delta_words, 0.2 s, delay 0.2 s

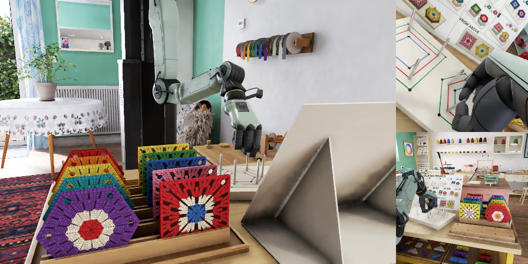R 146 234 788, 0 100 0, 20 0 -98, 0, tips 22 43 129, 25 66 131, 8 52 85, -13 49 76. Camera 304, 0 20 98, 100 -2 0

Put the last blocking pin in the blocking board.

R right 0 open 5t500496500i499506500m500500502r500500503
